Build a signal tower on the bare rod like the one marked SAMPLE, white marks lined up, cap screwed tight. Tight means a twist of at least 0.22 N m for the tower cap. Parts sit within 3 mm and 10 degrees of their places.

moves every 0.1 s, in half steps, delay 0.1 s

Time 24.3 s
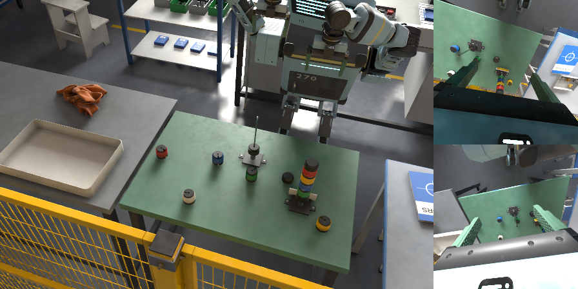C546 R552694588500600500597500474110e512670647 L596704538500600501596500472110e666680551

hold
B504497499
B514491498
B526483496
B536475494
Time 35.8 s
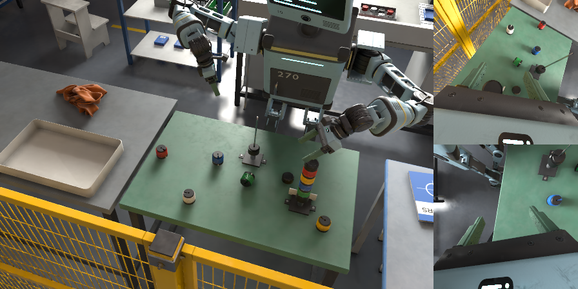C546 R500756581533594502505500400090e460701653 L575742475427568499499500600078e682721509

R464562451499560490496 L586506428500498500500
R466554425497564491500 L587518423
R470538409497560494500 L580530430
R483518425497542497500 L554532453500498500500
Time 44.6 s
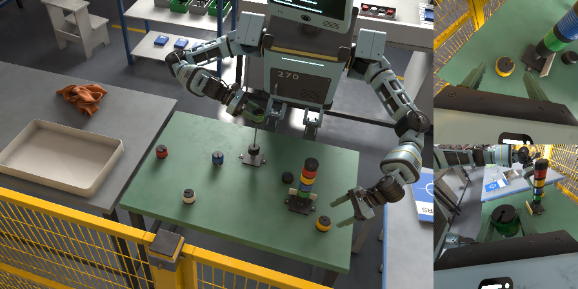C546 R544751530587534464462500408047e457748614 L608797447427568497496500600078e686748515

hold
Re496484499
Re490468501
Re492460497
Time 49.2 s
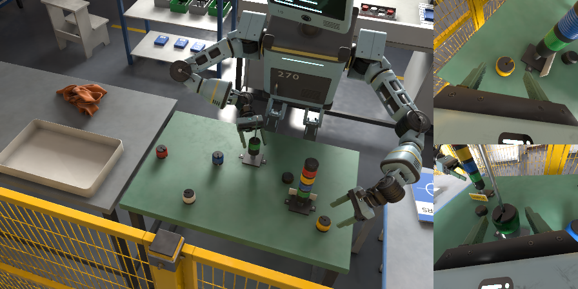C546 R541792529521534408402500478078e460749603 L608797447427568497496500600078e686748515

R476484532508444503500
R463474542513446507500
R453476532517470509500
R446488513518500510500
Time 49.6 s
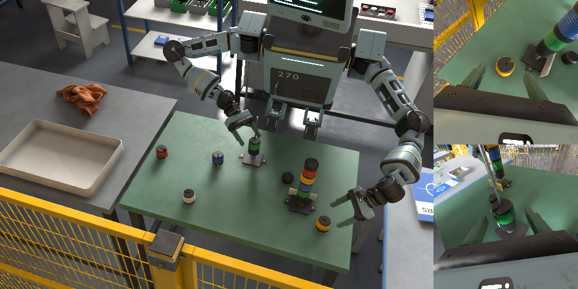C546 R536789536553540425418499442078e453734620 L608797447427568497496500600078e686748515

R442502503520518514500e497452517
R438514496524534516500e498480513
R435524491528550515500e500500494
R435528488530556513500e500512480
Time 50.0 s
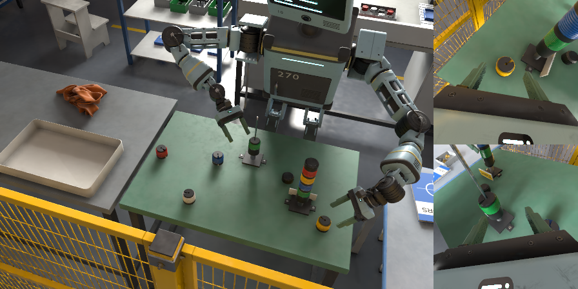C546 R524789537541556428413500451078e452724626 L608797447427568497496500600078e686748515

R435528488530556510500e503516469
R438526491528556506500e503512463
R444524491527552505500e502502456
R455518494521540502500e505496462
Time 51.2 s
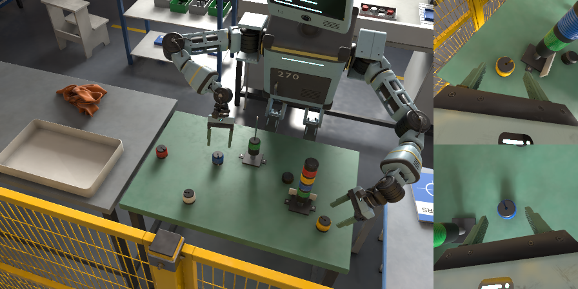C546 R503799534492581442401500514076e454726613 L608797447427568497496500600078e686748515

R495558469500510500487
R495550474500508500500
R496534484
R499516493
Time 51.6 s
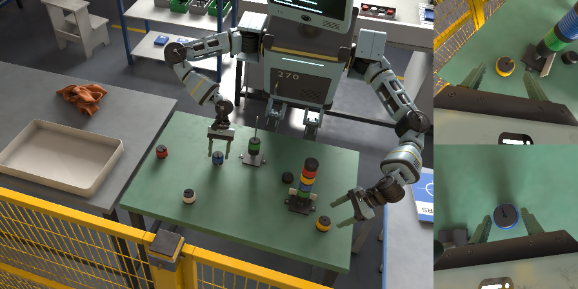C546 R502811528488581443402500521062e456732604 L608797447427568497496500600078e686748515

hold
R500500500
R500500500500500500473
hold
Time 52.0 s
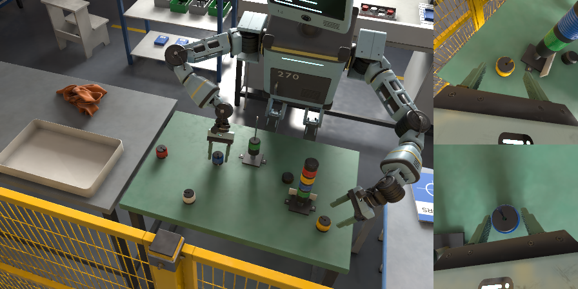C546 R501813527487581443402500522062e456733603 L608797447427568497496500600078e686748515

hold
hold
hold
hold
R500476500500502500500
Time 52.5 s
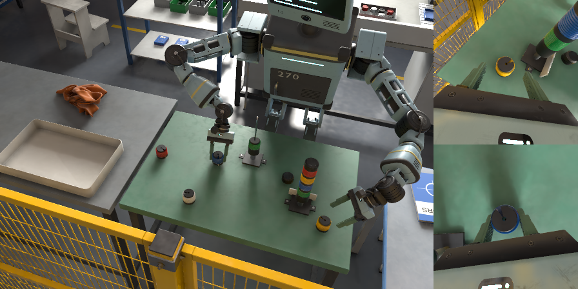C546 R501813527487581443402500522048e456733603 L608797447427568497496500600078e686748515

R497450500500506500500e496472504
R492434500500524500500
R486430500500546500500
R484436498500558500500
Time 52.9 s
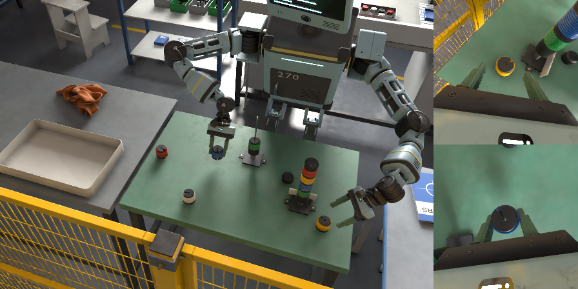C546 R500802527481581445406500534048e456728603 L608797447427568497496500600078e686748515

R483446500501564501500
R483452503500566503500
R483454503499568501500e525486445
R484454504500568500500e525482448
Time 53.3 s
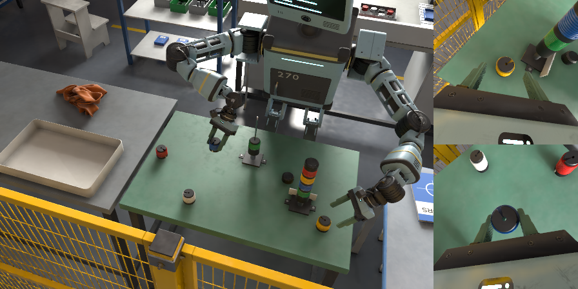C546 R497790527458581459431500573048e459726594 L608797447427568497496500600078e686748515

R484452504500568500500e525480451
R486454505501568501500e525484454
R487452507501566501500e529464458
R490454507500566500500e532442461
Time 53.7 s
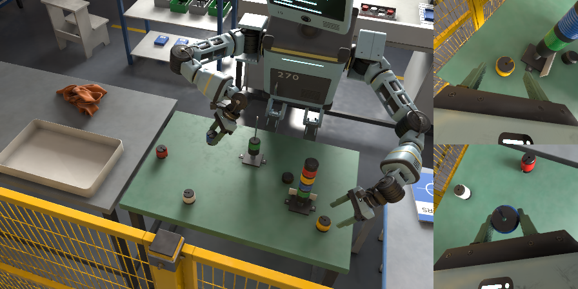C546 R494781529444581485475500597048e464722584 L608797447427568497496500600078e686748515

R494454506499566501500e534428464
R501458507501566501500e539430465
R508456503500566500500e541432468
R518462502500566500500e544436468
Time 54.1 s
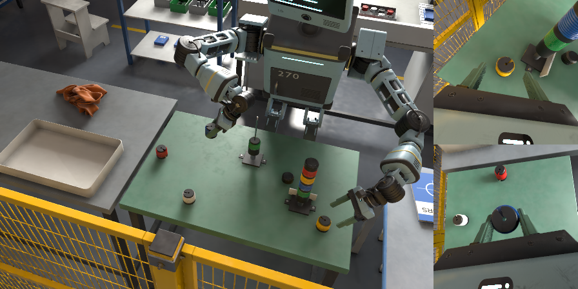C546 R493771530443581514524500597048e471708576 L608797447427568497496500600078e686747515

R525466500500566500500e549444470 Le501502499
R535462496497566500500e543458475
R542470498500566500500e531490475
R551470495500566500500e530498474
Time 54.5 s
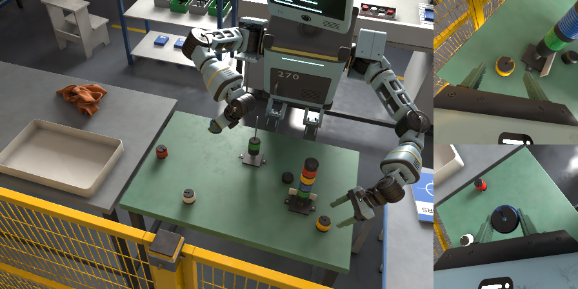C546 R500763530457581539567500574048e481696570 L608798447427568497496499600078e686748515

R555474494500566500500
R557476492500564500500
R557474489500564500500
R558474488497566500500e516494490
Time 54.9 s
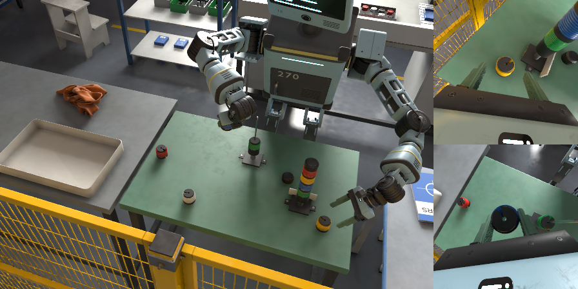C546 R512757528480581556594500534048e487697565 L608797447427568497496500600078e686748515

R560474490499566499500e510492496
R558474488499566499500e504490501
R557474487500566500500e497498503
R554476487500562500500e490502507
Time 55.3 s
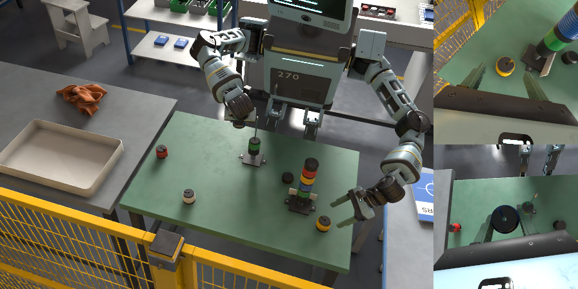C546 R524751526509581558599500485048e489695564 L608797447427568497496500600078e686748515

R548480487500556500500e490496510
R538480488499544499500
R527488490499532499500
R514494495500516500500
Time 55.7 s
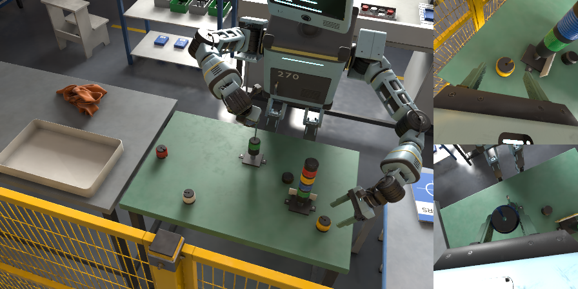C546 R534747523530581551586500450048e488694565 L608797447427568497496500600078e686747515

hold
R500500500500500500500
hold
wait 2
R511502520
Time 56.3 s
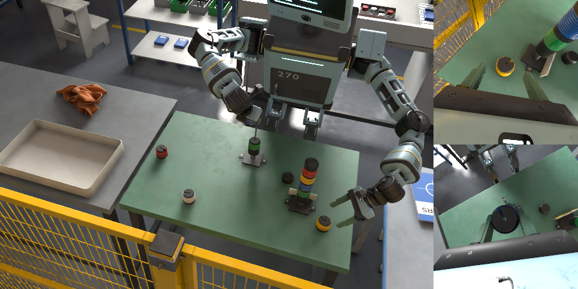C546 R535747523532581549584500446048e487694566 L608797447427568497496500600078e686748515

R522504540
R529504553
R529506553e481488524
R522516540e488494514
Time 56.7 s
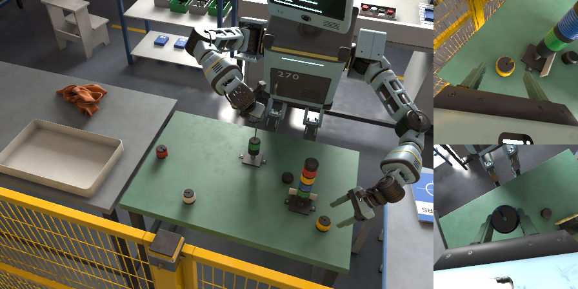C546 R539747530531581549584500446048e484693569 L608797447427568497496500600078e686748515

R512524521501502499500e493500507
R504530507e494510500
R501534501e492526494
R500554503e489544489
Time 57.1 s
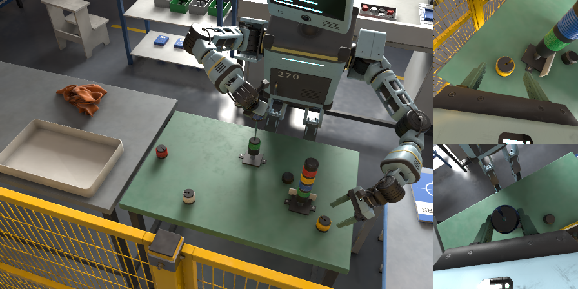C546 R542752535532581549584500445048e482692571 L608797447427568497496500600078e686748515

R498576507e489552486
R498588507500498500500e495548486
R498596507e500546483
R498586507
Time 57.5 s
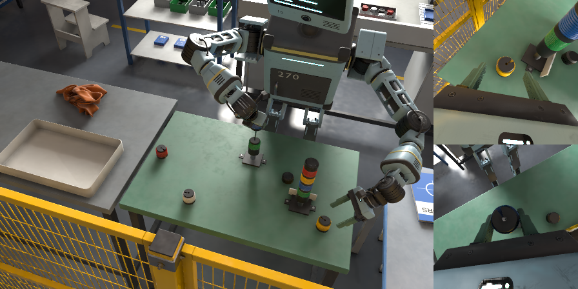C546 R542766534533581549584499445049e480702568 L608798447427568497496500600078e686748515

R498568507
R498548507
R498534507
R498524507
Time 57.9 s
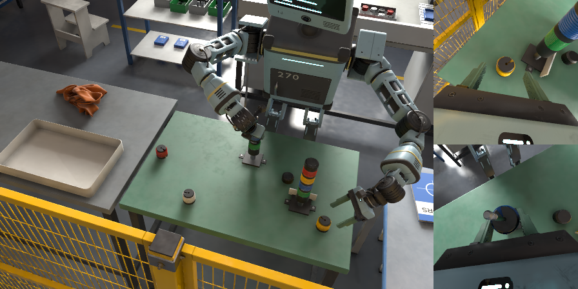C546 R542781534533581548584499445048e481709566 L608797446427568497496500600078e686748515

R498520507
hold
hold
hold
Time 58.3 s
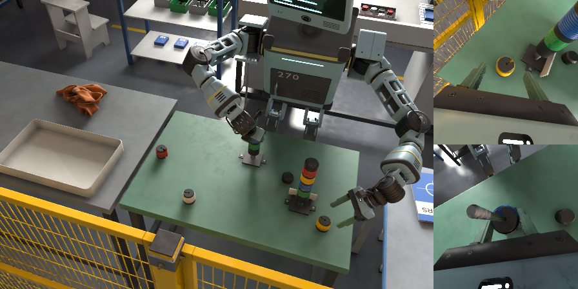C546 R542784534533581548584499445049e481711565 L608797447427568497496500600078e686748515

R500504506503498500529 L496504499500500492500
R499498499 L490510498499500482497
R490486481500500500500 L479526498500500475500
R479476467 L470542498502498473494
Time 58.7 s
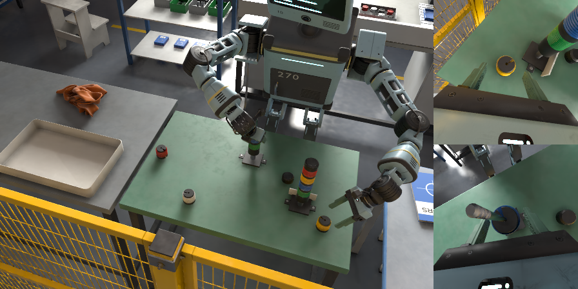C546 R542783534532581549584500446077e481712565 L606799446433574497496500600075e684747513

R465462461500506500500e503484500 L466554497500498483500
R455448465500514500500e491474514 L469552497500500494493
R450436501500528500500e460466548 L477546500
R449430539500542500500 L482528498
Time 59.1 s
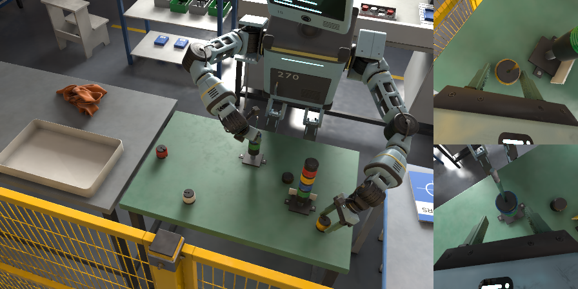C546 R534774527536581547580500439078e481708566 L600810446441581498495500600062e674748511

R447440566500552500500 L491518503
R445452576500556500500 L496502501
R447476580501558499500e422514649
R445498578501558499500e434536653 L500500500500500500473
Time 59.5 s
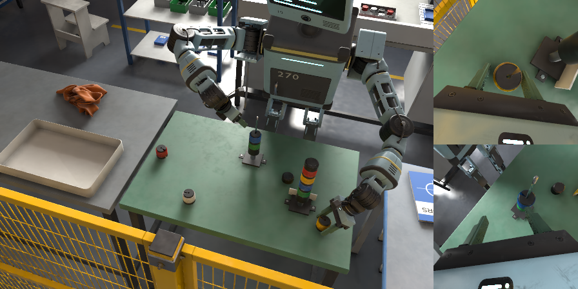C546 R522762541551581529550500414078e464702589 L598813446441581497495500600062e670750511

R448516573501554499500
R454524564500548500500
R464522549500538500500
R476518532500526500500
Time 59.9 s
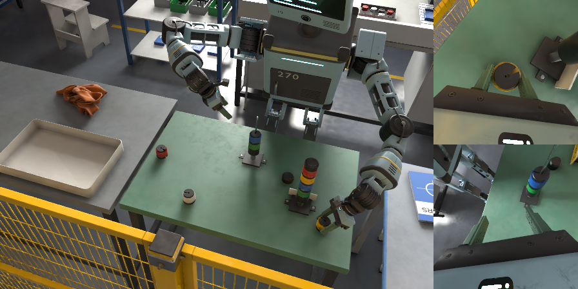C546 R512766556558581507513500401078e453711621 L598813446441581498495500600048e670750511

R488510517500512500500
hold
R500500500
hold
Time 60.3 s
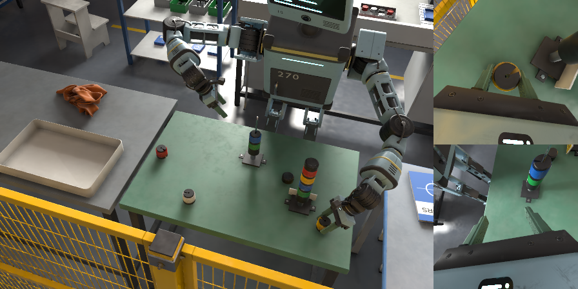C546 R509767559559581502505499400077e453716631 L598813446441581497495500600048e671750511

L500496500
L500476500
L500450500
L500422503500502500500
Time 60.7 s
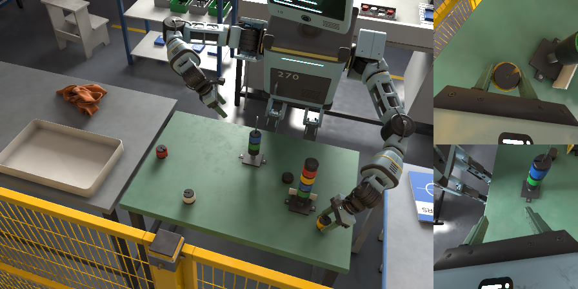C546 R509768559559581502505499400077e453716631 L598809446441581497495500600048e671749511

L497400506500504500500
L497384506500506500500e519440490
L496380507500508500500
L494376508500510500500
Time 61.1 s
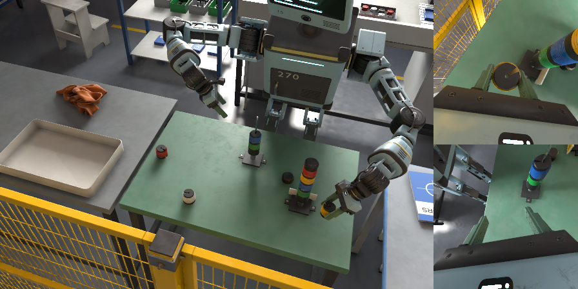C546 R509767559559581503505499400077e453716631 L597787447441581499499500600048e676739509

L493378510501510499500
L491378511500510500500
L487380518500512500500
L477388534501516501500
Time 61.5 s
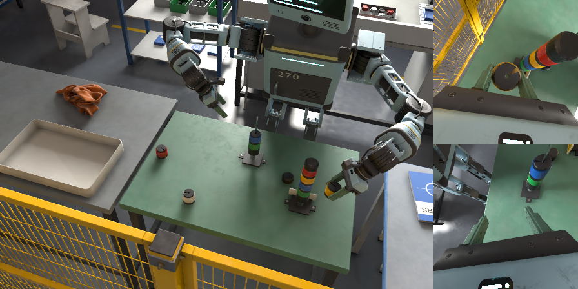C546 R509768559559581503505499400077e453716631 L596761449441581503506501600048e676727508

L464396552501520501500
L449420571500526500500
L439442587500530500500e477468497
L431468598501532499500
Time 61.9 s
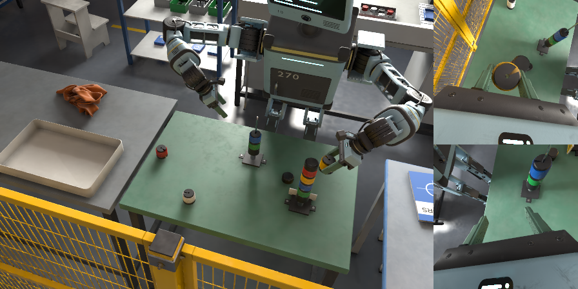C546 R509768559559581503505499400077e453716631 L587741462443581513523500597048e673718507

L431486601500532500500
L431496604500532500500
L431498604501532501500
L431500604501534501500
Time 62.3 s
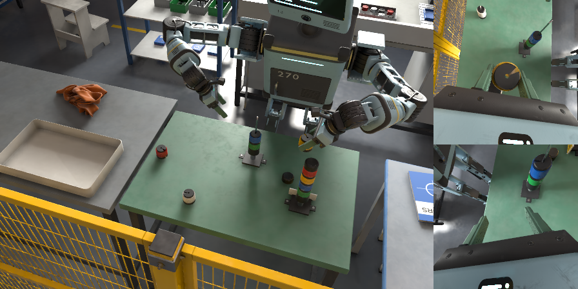C546 R509768559559581503505500400077e453716631 L572738484448581526545500589048e667715506

L429502602500534500500
L429506602500534500500
L432512602500534500500e431500500
L439522595500536500500e431504503
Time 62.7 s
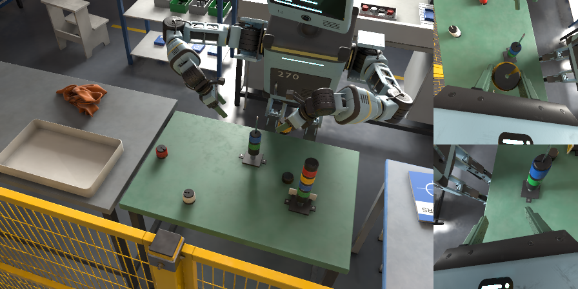C546 R509768559559581503505499400077e453716631 L557739507456581539566500575048e655716506

L448530581500536500500e433512506
L464536557503530500500
L478532532501522501500
L493520513500512500500
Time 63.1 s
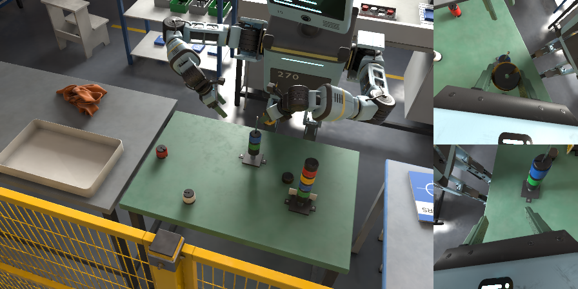C546 R509768559559581503505499400077e453716631 L547745522467581549582500557048e641718507

R500500500 L500508503500504500500
L500500500
hold
hold
hold
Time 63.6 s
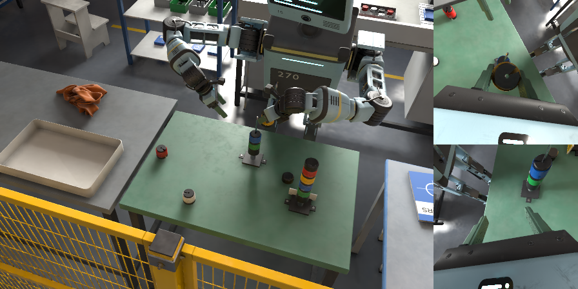C546 R509768559559581503505499400077e453716631 L547747523468581550584500554048e639720507

L490502518
L477502536
L467504549
L467504552
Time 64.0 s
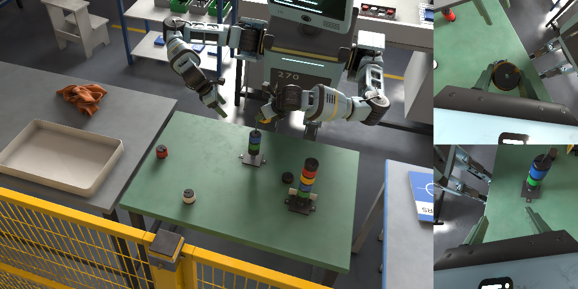C546 R509768559559581503505499400077e453716631 L544747528468581550584500554048e637720507

L475514541
L484522524
L493526510
L499526504
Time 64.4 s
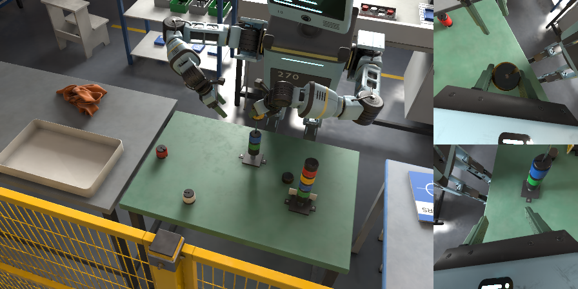C546 R509768559559581503505499400077e453716631 L539751536469581550584500554048e632721509

L500516500
hold
hold
L500520500
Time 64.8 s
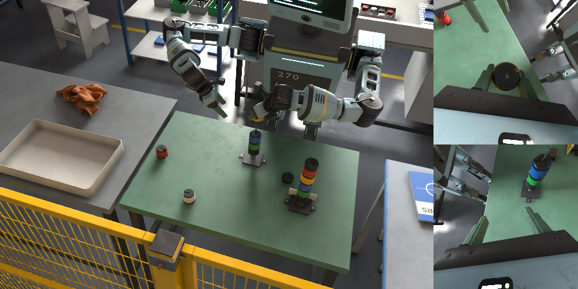C546 R509768559559581503505499400077e453716631 L539754536468581550584500554048e632723509

L500542500
L500562500
L500568500
L500560500
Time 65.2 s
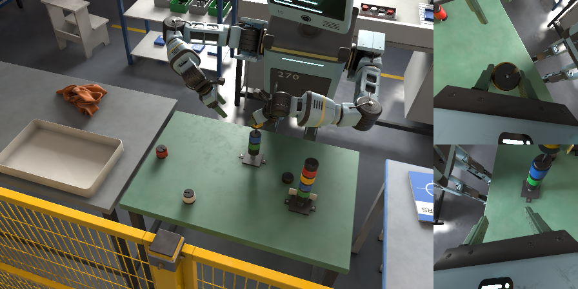C546 R509768559559581503505499400077e453716631 L539764536468581550584500554048e633728509

L500544500
L500528500
L500522500e500502500
L500516500
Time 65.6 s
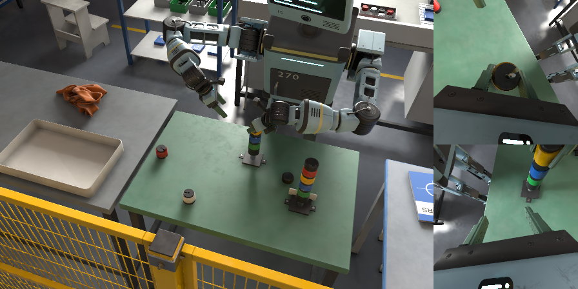C546 R509768559559581503505499400077e453716631 L539772536468581550584500554048e634733509

L500512500
L500510500
hold
hold
hold
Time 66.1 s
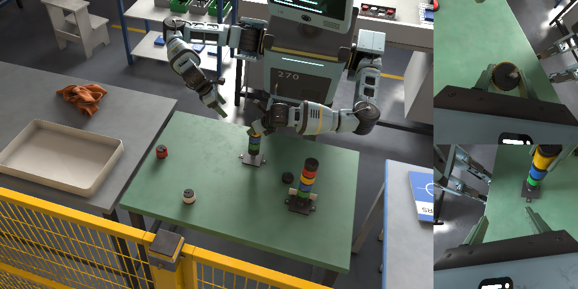C546 R509768559559581502505499400077e453716631 L539774536468581550584500554048e634733509

hold
Re500514500 Le500500500
hold
Re500518500 Le500500500
hold
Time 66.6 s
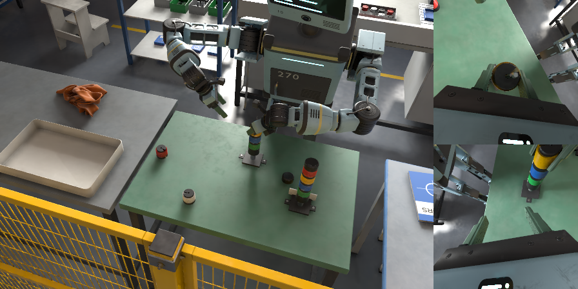C546 R509768560559581503505500400077e453718631 L539774536468581550584500554048e634733509

Re500520500 Le500500500
hold
R500502500e501516499
Re501518499
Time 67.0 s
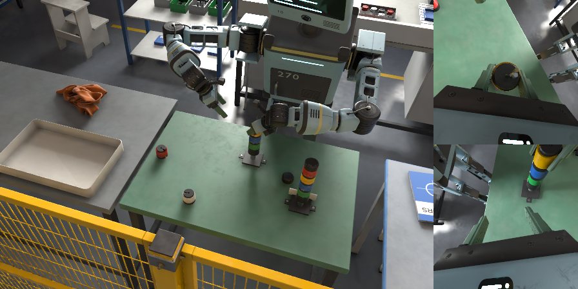C546 R509768560558581503505500400077e452721631 L539774536468581550584500554048e634733509

R500500500501500499500 Le499508501
Re500512500
Re500516500
Re501522499
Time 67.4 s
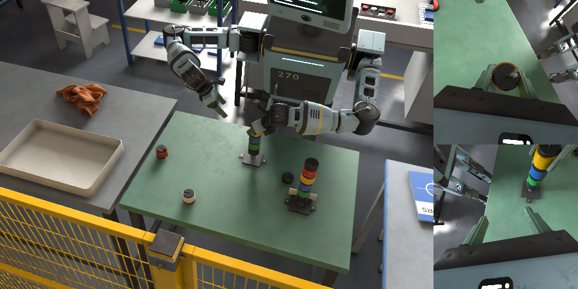C546 R509767560559581503505500400077e452725631 L539774536468581550584500554048e634733509

hold
R501502499e501516496
Re500518500
Re501520499
